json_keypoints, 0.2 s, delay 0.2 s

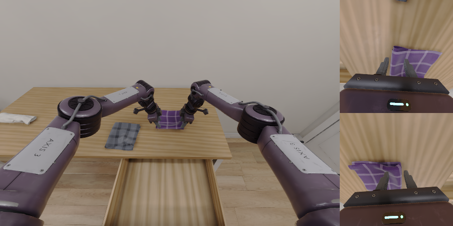R 653 -79 873, 7 26 -96, -100 0 -7, 42. L 657 66 873, 7 -26 -96, 100 0 7, 42. Base. Head 0 45. Camera 140 -1 1482, 70 0 -71, 0 -100 0
{"right": {"points": [644.5, -110.3, 988.1, 684.0, -79.1, 874.8, 622.3, -79.0, 870.3]}, "left": {"points": [649.1, 97.9, 988.8, 688.1, 66.3, 875.5, 626.1, 66.3, 871.2]}, "base": [0.0, 0.0, 0.000], "head": [-0.002, 0.786]}

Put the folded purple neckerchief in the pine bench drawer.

{"right": {"points": [647.4, -110.3, 960.2, 687.0, -79.2, 846.9, 625.2, -79.1, 842.3]}, "left": {"points": [653.2, 99.8, 959.3, 692.3, 68.1, 846.1, 630.4, 68.1, 841.7]}, "base": [0.0, -0.1, 0.000], "head": [-0.001, 0.786]}
